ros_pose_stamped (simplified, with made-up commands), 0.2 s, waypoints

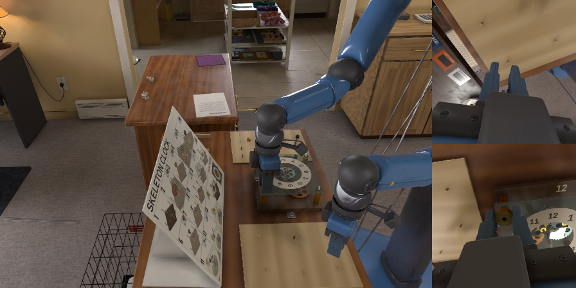R 505 127 100, -1 0 -100, 6 -100 0, 25. L 368 339 92, 0 0 -100, -60 -80 0, 18. Base. Camera 644 834 752, 0 -81 -58, -100 2 -2
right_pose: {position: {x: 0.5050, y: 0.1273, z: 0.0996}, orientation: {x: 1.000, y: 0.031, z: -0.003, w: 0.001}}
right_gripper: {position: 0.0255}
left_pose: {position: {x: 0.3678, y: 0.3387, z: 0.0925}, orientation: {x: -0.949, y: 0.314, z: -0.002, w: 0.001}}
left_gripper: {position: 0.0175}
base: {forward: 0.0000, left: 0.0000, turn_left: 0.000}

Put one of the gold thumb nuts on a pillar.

right_pose: {position: {x: 0.5053, y: 0.1272, z: 0.0946}, orientation: {x: 1.000, y: 0.031, z: -0.003, w: 0.000}}
right_gripper: {position: 0.0002}
left_pose: {position: {x: 0.3681, y: 0.3390, z: 0.0922}, orientation: {x: -0.949, y: 0.314, z: -0.002, w: 0.000}}
base: {forward: 0.0001, left: -0.0001, turn_left: 0.000}
